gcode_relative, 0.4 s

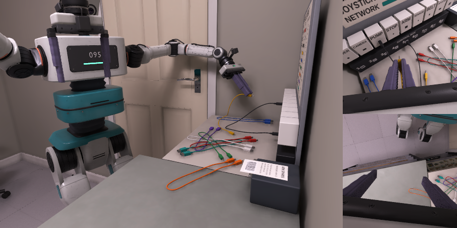R 350 -128 1133, 0 0 -100, 0 100 0, 128. L 485 588 986, 70 -8 -71, -11 -99 0, 10. Base. Camera 1013 -391 1193, -71 64 -27, 68 73 -4

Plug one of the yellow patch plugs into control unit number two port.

T2 G91 G1 X5.8 Y71.5 Z-40.3 A-0.3 B-0.1 C11.1 S0.0
